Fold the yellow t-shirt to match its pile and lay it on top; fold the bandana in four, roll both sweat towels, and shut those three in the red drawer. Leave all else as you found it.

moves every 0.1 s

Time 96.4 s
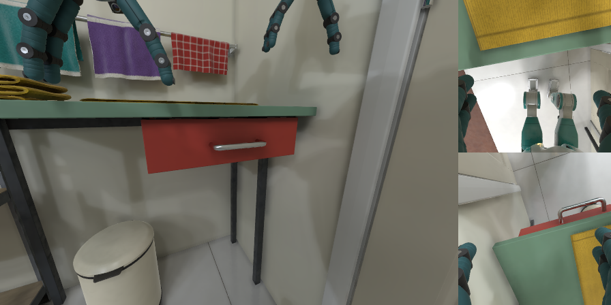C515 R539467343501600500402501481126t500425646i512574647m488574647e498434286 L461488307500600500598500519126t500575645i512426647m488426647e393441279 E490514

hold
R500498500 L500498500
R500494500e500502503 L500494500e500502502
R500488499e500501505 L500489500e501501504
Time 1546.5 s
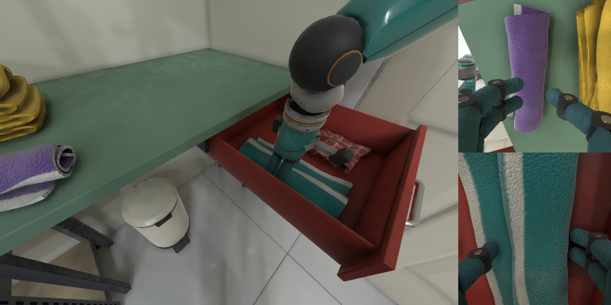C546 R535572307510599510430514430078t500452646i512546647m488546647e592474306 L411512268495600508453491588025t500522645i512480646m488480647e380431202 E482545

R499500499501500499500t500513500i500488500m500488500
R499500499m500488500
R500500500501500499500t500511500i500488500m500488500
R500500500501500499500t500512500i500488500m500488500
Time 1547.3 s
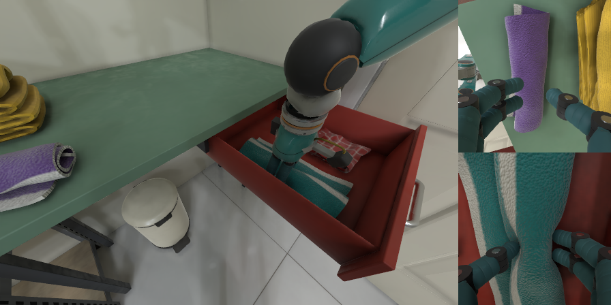C546 R535572306513598513431518430031t500477644i512525646m488524646e590475307 L411512268495600508453491588025t500522645i512480646m488480647e380431202 E482545

R500500500501500499500t500511497i500490498m500490498
R500500500501500499500t500508498i500493499m500493499
R500501500501500499500t500503500i500497500m500497500
R500501500501500498500t500501501i500499501m500499501
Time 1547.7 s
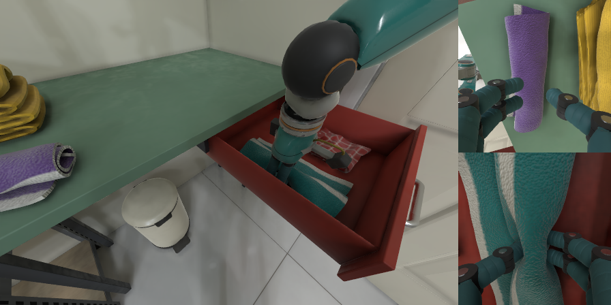C546 R535572306514598514431520431020t500482643i512519645m488519645e589475307 L411512268495600508453491588025t500522645i512480646m488480647e380431202 E482545

R500500500502500498500t500499501i500500501
R499500500t500499501m500500501
R500501499501500499500
R500501500501500499500i500500501
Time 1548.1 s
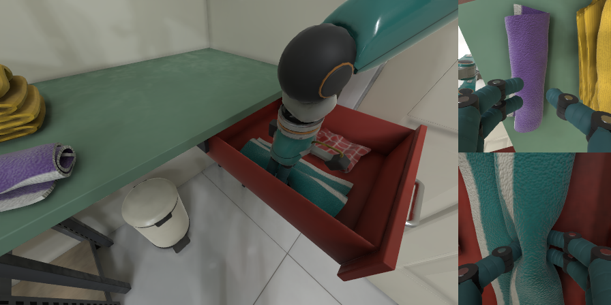C546 R535572306516597516431523431022t500480645i512519646m488520646e587475308 L411512268495600508453491588025t500522645i512480646m488480647e380431202 E482545

R500501500501500499500t500500501
hold
R500500500
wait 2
R501499501497500503500
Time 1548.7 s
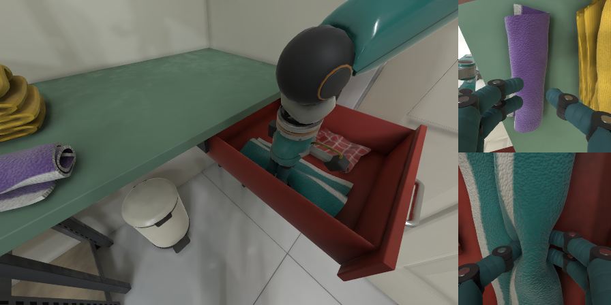C546 R534572306517597517432524431023t500480646i512520647m488520646e587476308 L411512268495600508453491588025t500522645i512480646m488480647e380431202 E482545

R502499502494500506500
R503499502492500508500
R503499502492500508500
R503498503491500509500
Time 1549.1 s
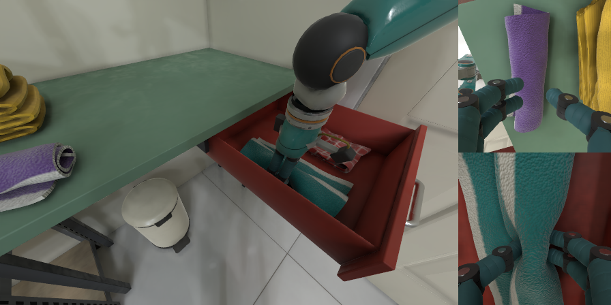C546 R535572307507600507430510429023t500480646i512520647m488520646e594473306 L411512268495600508453491588025t500522645i512480646m488480647e380431202 E482545

R503498503490500509500
R503498503490500509500
R503498503490500510500
R503499503489500511500
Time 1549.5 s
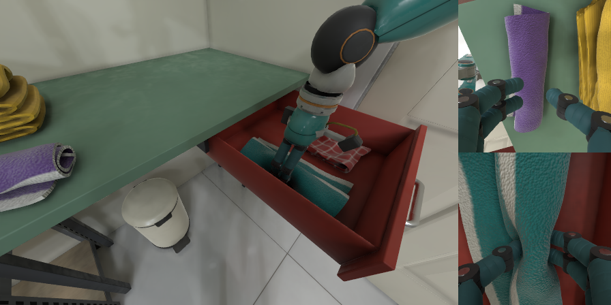C546 R536571308493599492430489430023t500480646i512520647m488520646e602471303 L411512268495600508453491588025t500522645i512480646m488480647e380431202 E482545

R503499503489500511500
R503498503489500511500
R504499503489500511500
R503499503489500512500
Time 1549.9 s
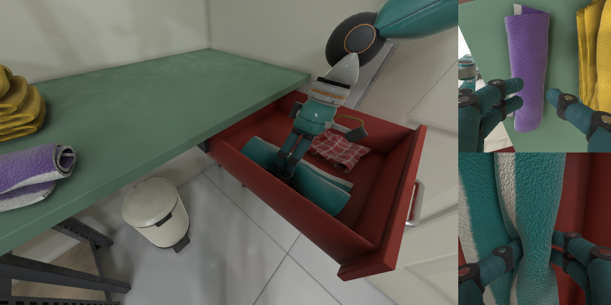C546 R537570309477594476433466433023t500480646i512520647m488520646e608473299 L411512268495600508453491588025t500522645i512480646m488480647e380431202 E482545

R503499503489500512500
R503499503489500511500
R503499503489500511500
R503500503489500511500
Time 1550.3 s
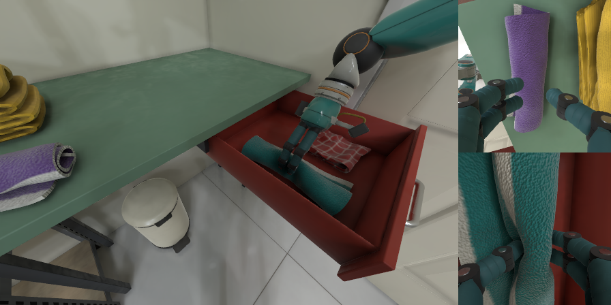C546 R538569310461583461441445441023t500480646i512520647m488520646e611479296 L411512268495600508453491588025t500522645i512480646m488480647e380431202 E482545

R503500503489500511500e498515498
R502500503489500511500
R502500503490500511500
R502500503490500510500
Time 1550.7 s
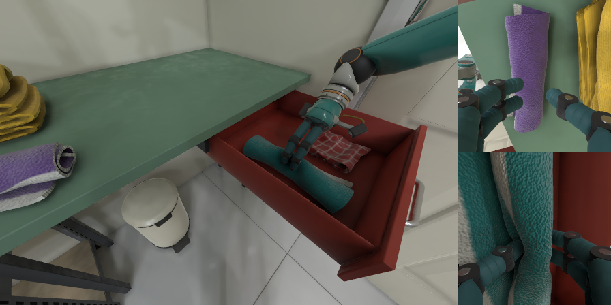C546 R539569311448569449451427452023t500480646i512520647m488520646e610486295 L411512268495600508453491588025t500522645i512480646m488480647e380431202 E482545

R503500503491500510500
R502501502491500509500
R502501502492500508500
R501500502493500508500
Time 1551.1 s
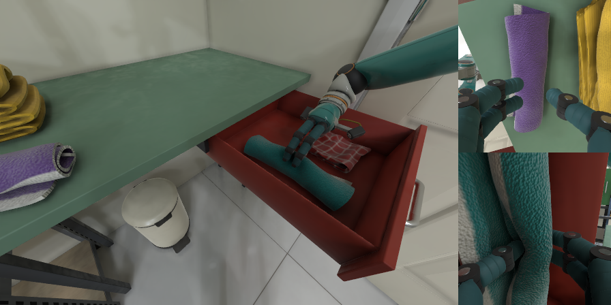C546 R540569312440553440462415462023t500480646i512520647m488520646e606494295 L411512268495600508453491588025t500522645i512480646m488480647e380431202 E482545

R502500502493500507500e489518498
R501501501
hold
hold
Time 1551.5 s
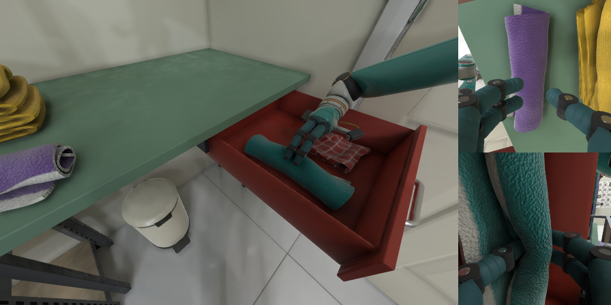C546 R541569312437546437468411468023t500480646i512520647m488520646e603499294 L411512268495600508453491588025t500522645i512480646m488480647e380431202 E482545

hold
hold
L514498503499498499500t500502500i500498500m500498500
L528497506498495498500t500510500i500489500m500490500
L534497507498495499500t500518500i500481500m500482500
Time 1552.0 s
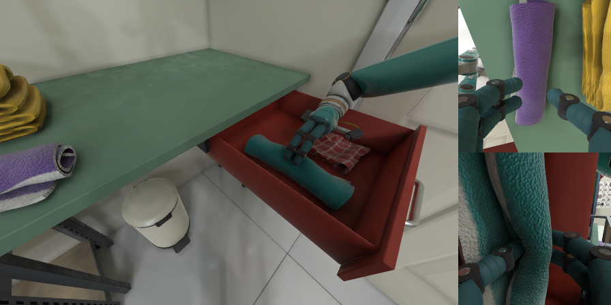C545 R541569312437546437467411468023t500480646i512520647m488520646e603498294 L417512269496600506450493586031t500525646i512477646m488477647e381430207 E482545

L534498507498496499500t500524500i500475500m500476500
L534499507499496498500t500526500i500473500m500473500
L534500508499496498500t500526500i500473500m500475500e514492528
L533500507499497498500t500527500i500473500m500473500e517491528
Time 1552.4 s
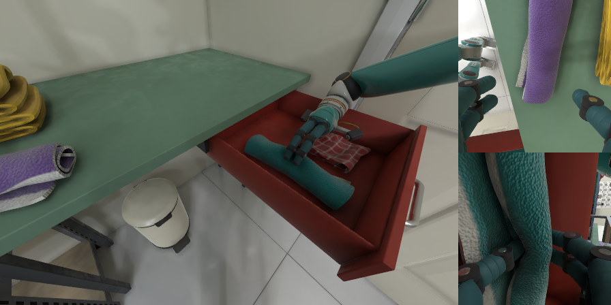C545 R541569312437546437467411468023t500480646i512520647m488520646e603499294 L432511273497600504445495583092t500555646i512445647m488446647e386427220 E482545

L533500507499497498500t500520499i500485500m500484500
L533501507500497497500t500508500i500490499m500489499
L533501507502498497500t500505499m500495499
L533502507502498497500t500502500
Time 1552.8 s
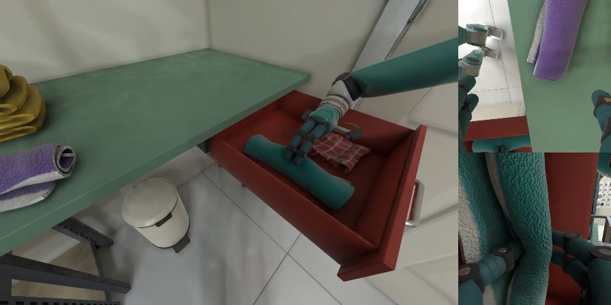C546 R541569312437546437467411468023t500480646i512520647m488520646e603498294 L446511276500600504441497581126t500574646i512427646m488427647e393425230 E482545

L533503507501498496500t500501500e516498521
L533503508501498496500e518497521
L532503507502498497500
L532504507502498497500
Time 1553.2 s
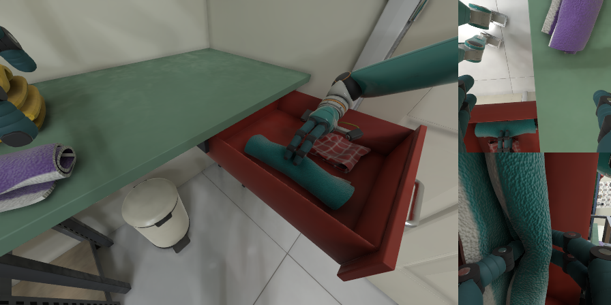C546 R541569312437546437467411468023t500480646i512520647m488520646e603499294 L461513280504600506438498579126t500575646i512426646m488426646e400424240 E482545

L532503508502498497500
L533504508501499497500
L533505507501499497500e523500519
L532505507502498497500
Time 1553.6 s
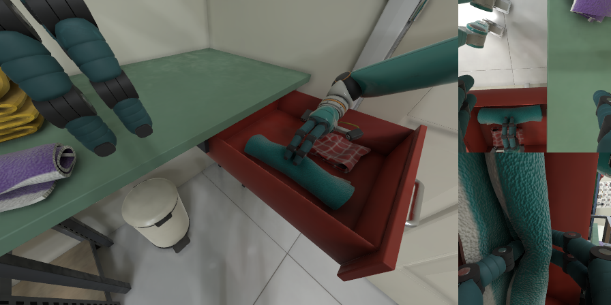C546 R541569312437546437467411468023t500480646i512520647m488520646e603498294 L475515283508599508436499577126t500575646i512426646m488426646e410425249 E482545

L532504508502498497500
L532505508501498497500
L532506509501498497500
L531507509502498497500e525504515
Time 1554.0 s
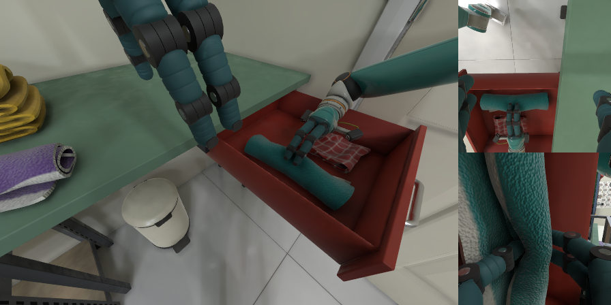C546 R541569312437546437467411468023t500480646i512520647m488520646e603499294 L489517287511599511434499575126t500575646i512426646m488426646e420427257 E482545

L531508509502498497500e525504514
L530509509502499498500e525507514
L530511509502499498500e525510513
L529513509502499498500e525511512
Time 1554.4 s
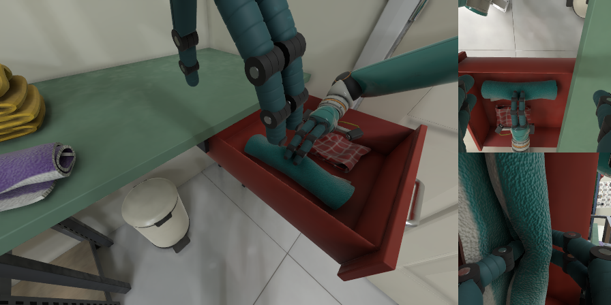C546 R541569312437546437467411468023t500480646i512520647m488520646e603498294 L502521292514598514432499573126t500575646i512426646m488426646e431430263 E482545

L529514509502499497500e525511511
L528516509e524513511
L528516509501499498500e524514509
L528516509502499497500
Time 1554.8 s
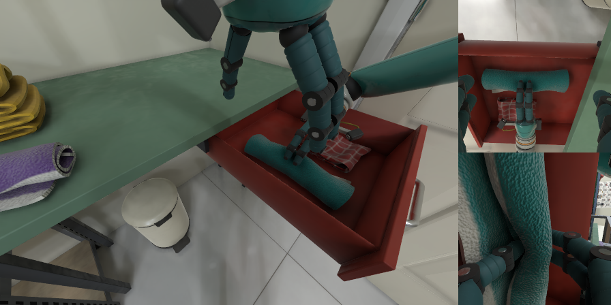C546 R541569312437546437467411468023t500480646i512520647m488520646e603498294 L515528296517597516431500572126t500575646i512426646m488426646e442436268 E482545

L526517509502499497500
L525520508502499498500
L524521509503499498500
L522523509502499497500
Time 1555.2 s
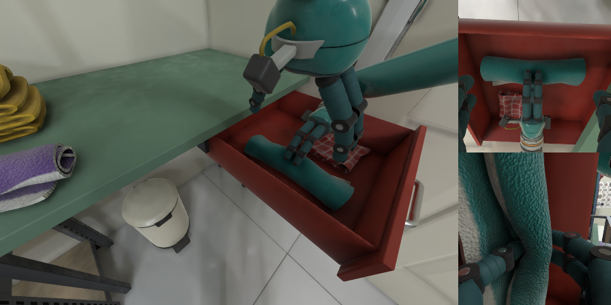C546 R541569312437546437467411468023t500480646i512520647m488520646e603499294 L526536301520596520430500571126t500575646i512426646m488426646e452444271 E482545

L519525509502499497500e519520504
L517526509e520520503
L515528509e519524502
L512529509
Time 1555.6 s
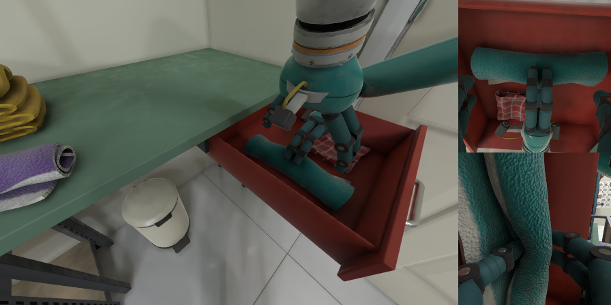C546 R541569312437546437467411468023t500480646i512520647m488520646e603498294 L534548305522595521430500571126t500575646i512426646m488426646e460454273 E482545

L507528509
L503518505
hold
hold
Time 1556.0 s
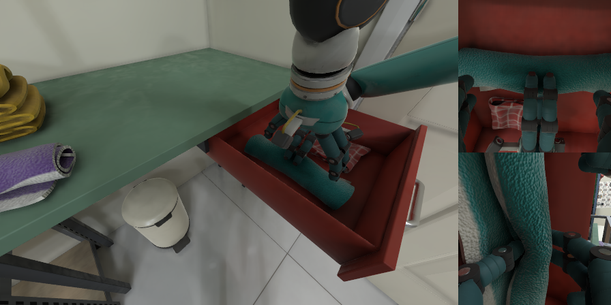C546 R541569312437546437467411468023t500480646i512520647m488520646e603498294 L536556307522595522430500571126t500575646i512426646m488426646e464461273 E482545

hold
L498503501
L496505501
L495506501
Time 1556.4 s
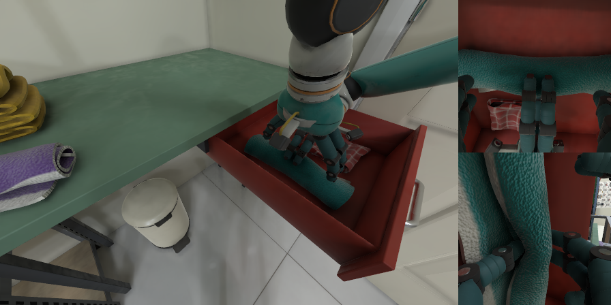C546 R541569312437546437467411468023t500480646i512520647m488520646e603498294 L535557307522595522430500571126t500575646i512426646m488426646e463462273 E482545

L496507501
L498508502
L500508502
L501507501
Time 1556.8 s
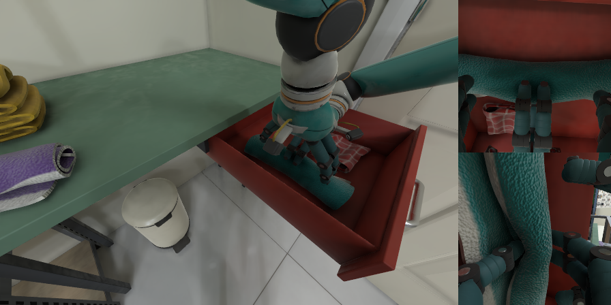C546 R541569312437546437467411468023t500480646i512520647m488520646e603498294 L534560308522595522430500571126t500575646i512426646m488426646e463464273 E482545

L502507501
L503507502
L503507503
L503506504
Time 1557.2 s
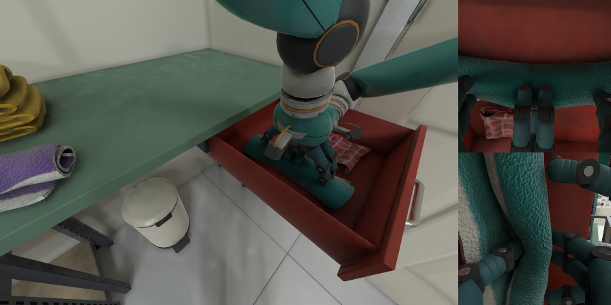C546 R541569312437546437467411468023t500480646i512520647m488520646e603498294 L535563309522595522430500571126t500575646i512426646m488426646e464467272 E482545

L504506504
L504506504
L504506503
L504506503
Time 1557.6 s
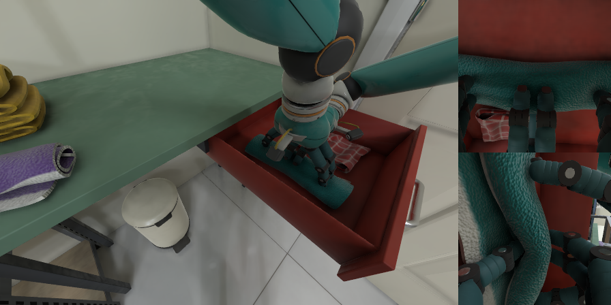C546 R541569312437546437467411468023t500480646i512520647m488520646e603498294 L536566311522595522430500571126t500575646i512426646m488426646e466471272 E482545

L504506503
hold
hold
hold
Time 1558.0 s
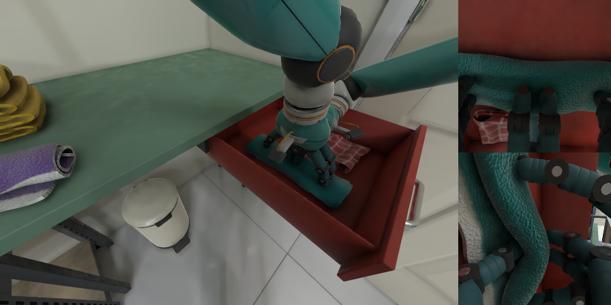C546 R541569312437546437467411468023t500480646i512520647m488519646e603498294 L538567311522595522430500571126t500575646i512426646m488426646e468473271 E482545

R502498502502500498500
R504496503505500495500t500497500i500503500m500503501 Lt500500499
R505495505507500493500t500494500i500505500m500506501
R506496506507500493500t500494500i500506500m500506500
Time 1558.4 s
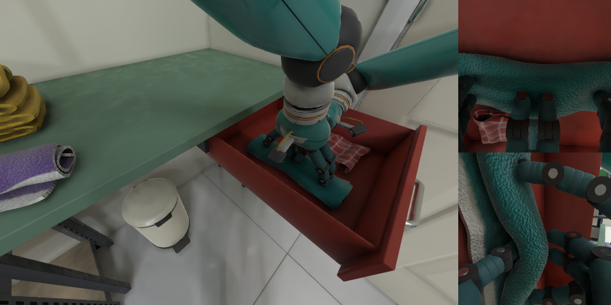C546 R542568314440554441462416462028t500477646i512522647m488522647e606494294 L537567311522595522430500571126t500575645i512426646m488426646e468472271 E482545

R507496506506500494500t500496500
R508497507506500494500
R508497508507500493500
R508497508507500493500
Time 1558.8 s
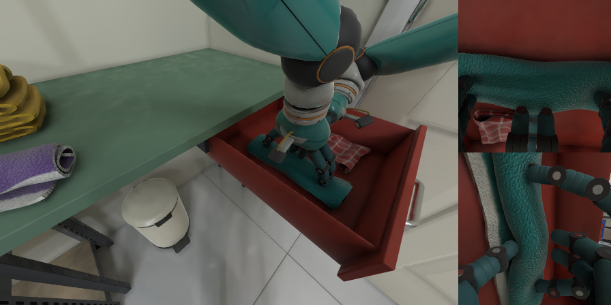C546 R545566317446565446454424454036t500473646i512526647m488526646e609489294 L537567311522595522430500571126t500575645i512426646m488426646e468472271 E482545

R508496508507500493500
R509494508507500492500
R509491508508500491500
R507489507510500491500
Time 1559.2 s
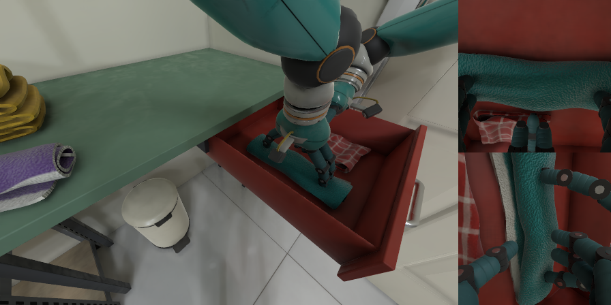C546 R549564321454576454446436446036t500473646i512526647m488526646e612482294 L537567311522595522430500571126t500575645i512426646m488426646e468472271 E482545

R506485506510500490500
R505483505509500491500
R503489503505500494500
hold
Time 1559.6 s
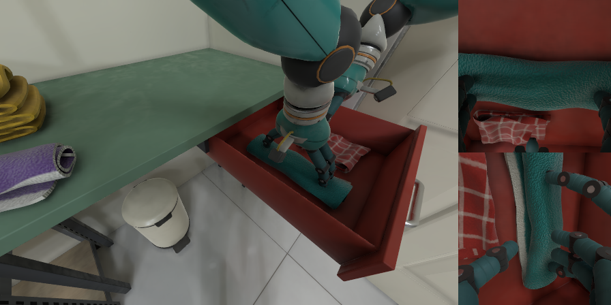C545 R552558323464587465439450439036t500473646i512526647m488526646e616474294 L537567311522595522430500571126t500575645i512426646m488426646e468472272 E482545

R500500500500500500500
L500500501
hold
hold
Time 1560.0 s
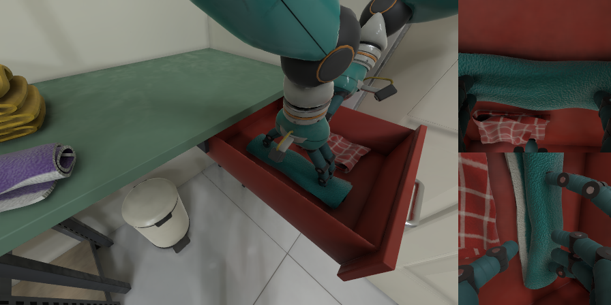C546 R552558323464587465439450439036t500473646i512526647m488526646e616473294 L537567312522595522430500571126t500575645i512426646m488426646e468473271 E482545

L499502498499500501500
L497503496498500502500
L495502495498500502500e501497500
L493501494498500502500
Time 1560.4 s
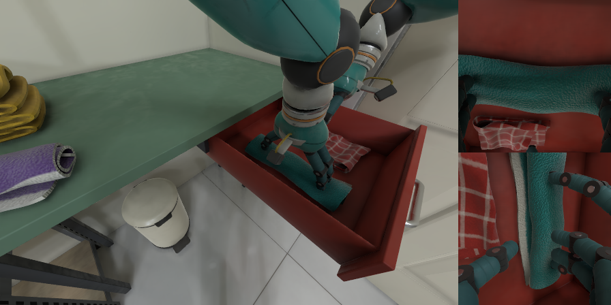C546 R552558323464587465439450439036t500473646i512526647m488526646e616474294 L536568310520596519430500571126t500575645i512426646m488426646e468472271 E482545

L493500493498500502500t500500501
L493501493498500502500
L492500494498500502500
L492500494498500502500
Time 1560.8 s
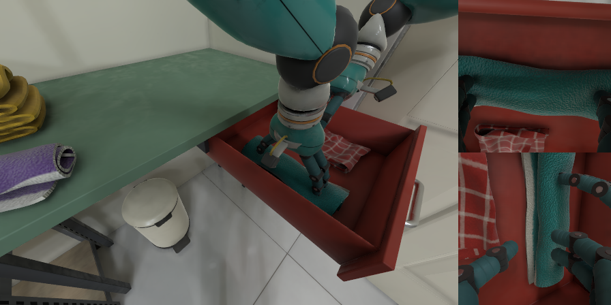C546 R552558323464587465439450439036t500473646i512526647m488526646e615474294 L532568307517597516430500571126t500576646i512426646m488426646e466471272 E482545

L493500493498500503500
L493500493498500503500
L493500493498500502500
L493500493497500502500
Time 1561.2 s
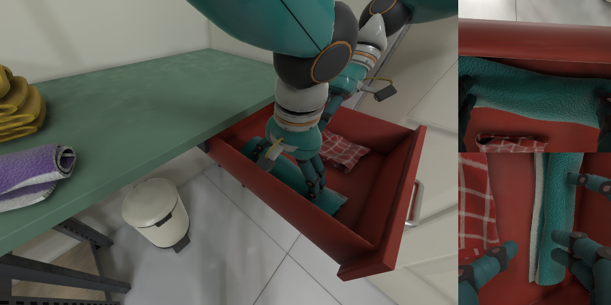C546 R552558323464587465439450439036t500473646i512526647m488526646e615474294 L529568303513598513430500571126t500575646i512426646m488426646e465470272 E482545

L493500494498500502500
L493500493498500502500
L493500493498500502500
L494500494498500502500
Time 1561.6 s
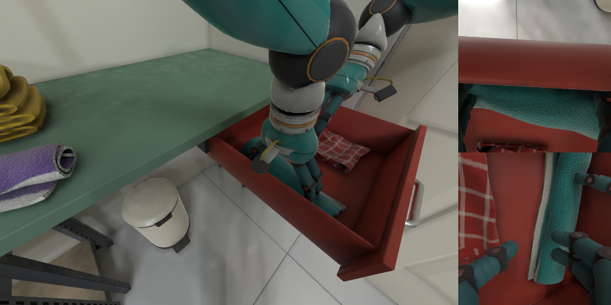C546 R552558323464587465439450439036t500473646i512526647m488526646e616474294 L526568301511599510429500571126t500575646i512426646m488426646e463469272 E482545

L496500496
hold
hold
hold
Rt500492500i500508500m500508500 L503498497503500503500t500491499i500509500m500509500e511491499
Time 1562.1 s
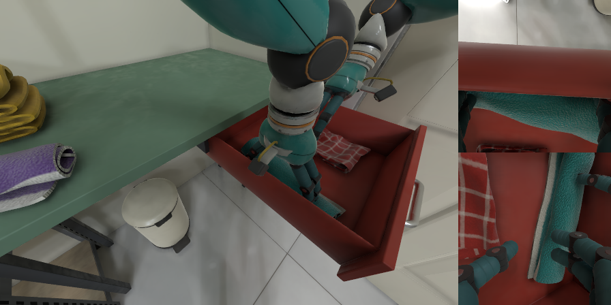C546 R552558323464587465439450439036t500473646i512526647m488526646e616474294 L526568300510599510429500571126t500575646i512426646m488426646e462468273 E482545

Rt500484500i500516500m500516500 L506496494506500506500t500488499i500513500m500512500
Rt500481500i500519500m500520500 L506495494507500507500t500489499i500512500m500512500
L504496495507500507500t500492500i500512500m500511500
L504496496507500507500t500493500i500512500m500512500
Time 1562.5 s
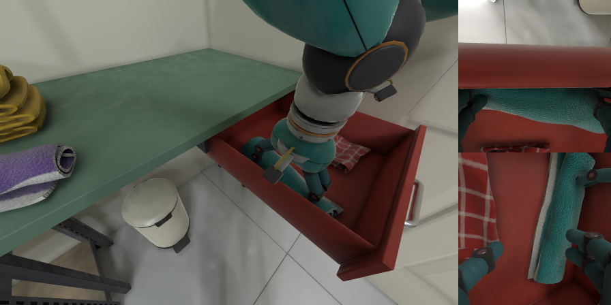C545 R552558323464587465439450439072t500455646i512544647m488544647e615474294 L527566298500598519430486570104t500562645i512441647m488440647e471463271 E482545

L504496496506500507500t500494500i500512500m500512500
Rm500501500 L504496496506500507500t500494500i500512500m500512500
L504496495507500506500t500493500i500512500m500512500
L504497495507500506500t500492500i500512500m500512500
